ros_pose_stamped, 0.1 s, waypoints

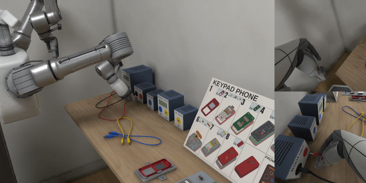R 607 -85 37, 54 20 -82, -2 -97 -26, 0, tips 18 40 122, 19 60 124, 7 49 67, -12 47 59. L 287 130 292, 5 -7 -100, -35 -93 4, 10, tips 17 -32 122, 18 -69 123, 7 -47 80, -11 -43 71. Base. Camera 4 -1395 670, 40 83 -38, 88 -46 -8
right_pose: {position: {x: 0.6071, y: -0.0854, z: 0.0369}, orientation: {x: -0.952, y: 0.048, z: -0.277, w: 0.120}}
right_gripper: {position: 0.0000}
right_thumb: {thumb_x: 0.0179, thumb_y: 0.0397, thumb_z: 0.1223}
right_index: {index_x: 0.0192, index_y: 0.0603, index_z: 0.1239}
right_middle: {middle_x: 0.0072, middle_y: 0.0491, middle_z: 0.0666}
right_ring: {ring_x: -0.0115, ring_y: 0.0475, ring_z: 0.0593}
left_pose: {position: {x: 0.2873, y: 0.1298, z: 0.2919}, orientation: {x: 0.983, y: -0.179, z: 0.032, w: 0.028}}
left_gripper: {position: 0.0100}
left_thumb: {thumb_x: 0.0166, thumb_y: -0.0320, thumb_z: 0.1224}
left_index: {index_x: 0.0181, index_y: -0.0691, index_z: 0.1234}
left_middle: {middle_x: 0.0071, middle_y: -0.0474, middle_z: 0.0802}
left_ring: {ring_x: -0.0110, ring_y: -0.0435, ring_z: 0.0710}
base: {forward: 0.0000, left: 0.0000, turn_left: 0.000}

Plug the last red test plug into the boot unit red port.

right_pose: {position: {x: 0.6072, y: -0.0854, z: 0.0369}, orientation: {x: -0.952, y: 0.048, z: -0.277, w: 0.120}}
right_gripper: {position: 0.0010}
right_thumb: {thumb_x: 0.0189, thumb_y: 0.0519, thumb_z: 0.1171}
right_index: {index_x: 0.0210, index_y: 0.0500, index_z: 0.1193}
right_middle: {middle_x: 0.0072, middle_y: 0.0491, middle_z: 0.0676}
right_ring: {ring_x: -0.0115, ring_y: 0.0465, ring_z: 0.0603}
left_pose: {position: {x: 0.2874, y: 0.1293, z: 0.2919}, orientation: {x: 0.983, y: -0.177, z: 0.034, w: 0.030}}
left_gripper: {position: 0.0106}
left_thumb: {thumb_x: 0.0167, thumb_y: -0.0315, thumb_z: 0.1225}
left_index: {index_x: 0.0181, index_y: -0.0689, index_z: 0.1233}
left_middle: {middle_x: 0.0070, middle_y: -0.0475, middle_z: 0.0803}
left_ring: {ring_x: -0.0110, ring_y: -0.0435, ring_z: 0.0711}
base: {forward: 0.0000, left: 0.0001, turn_left: 0.000}
